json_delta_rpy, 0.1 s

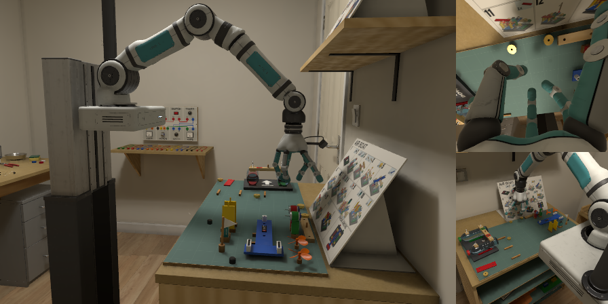R 683 -42 994, 0 -1 -100, -91 -42 0, 38, tips 0 -27 147, 113 -36 129, 16 21 146, -16 22 147, -111 -36 131. Base. Camera 600 -1149 1245, -12 98 -15, 99 12 1

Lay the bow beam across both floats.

{"arm": {"position": {"x": 9.3, "y": -24.0, "z": -7.2}, "rotation": {"roll": 0.2, "pitch": -0.1, "yaw": -6.0}}}
